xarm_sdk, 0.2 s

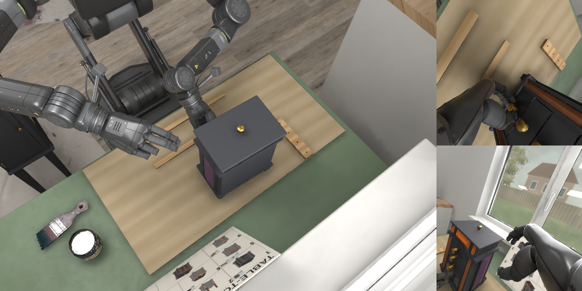R 619 -190 1087, 35 50 -79, 80 29 53, 60, tips 15 9 125, 24 84 125, 7 84 126, -10 40 66, -22 39 59. L 609 -12 849, 97 -14 -20, 14 -34 93, 18, tips 14 -30 125, 24 -63 126, 6 -63 125, -10 -42 56, -22 -41 51. Base. Camera 1002 -327 1887, -34 26 -90, 59 80 1
right.set_servo_cartesian([618.8, -189.6, 1087.1, 146.2, -17.1, 121.3])
right.set_gripper_position(532)
right.move_thumb(14.5, 9.0, 124.7)
right.move_index(23.7, 84.4, 125.5)
right.move_middle(6.8, 83.9, 125.6)
right.move_ring(-9.7, 40.4, 66.0)
right.move_little(-21.7, 39.3, 59.3)
left.set_servo_cartesian([608.9, -11.5, 848.8, 102.1, -17.9, 77.7])
left.set_gripper_position(157)
left.move_thumb(14.3, -29.9, 124.6)
left.move_index(24.1, -62.6, 125.6)
left.move_middle(5.7, -62.6, 125.0)
left.move_ring(-9.9, -42.3, 56.0)
left.move_little(-21.8, -41.3, 50.8)
base.move(0.0, 0.0, 0.0)

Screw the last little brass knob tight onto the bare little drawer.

right.set_servo_cartesian([618.9, -189.6, 1087.9, 146.2, -17.1, 121.3])
right.set_gripper_position(534)
right.move_thumb(14.5, 9.1, 124.8)
right.move_index(23.6, 84.5, 125.5)
right.move_middle(6.8, 84.0, 125.6)
right.move_ring(-9.7, 40.4, 66.1)
right.move_little(-21.5, 39.2, 58.8)
left.set_servo_cartesian([608.8, -10.6, 848.6, 97.9, 9.3, 78.1])
left.set_gripper_position(156)
left.move_thumb(14.6, -29.8, 124.6)
left.move_index(24.1, -62.7, 125.6)
left.move_middle(5.7, -62.9, 124.9)
left.move_ring(-10.0, -42.6, 56.0)
left.move_little(-21.3, -40.9, 51.0)
base.move(0.2, 0.1, 0.0)
